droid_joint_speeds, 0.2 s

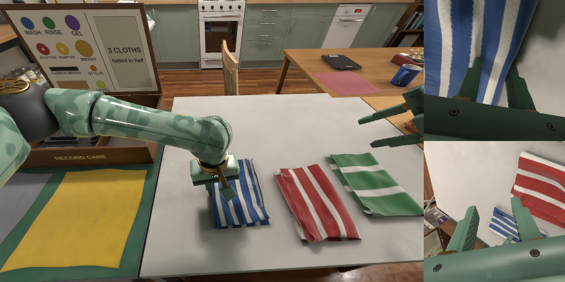R joints 126 90 -91 129 -109 83 77, 482 -333 974, 50 29 -82, -70 -41 -58, 43. L joints 108 12 -106 103 110 -82 121, 460 -15 774, 2 -9 -100, -12 99 -10, 30. Torso joints 182. Base. Head 0 46. Camera 220 0 1215, 70 0 -72, 0 -100 0

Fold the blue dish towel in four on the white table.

[0.00, 0.00, 0.00, 0.00, 0.00, 0.00, 0.00, 0.61, 0.01, -0.03, -0.01, -0.02, 0.00, -0.01, 0.02, 0.76, 0.000, 0.000, 0.000, 0.00, 0.00, 0.00]
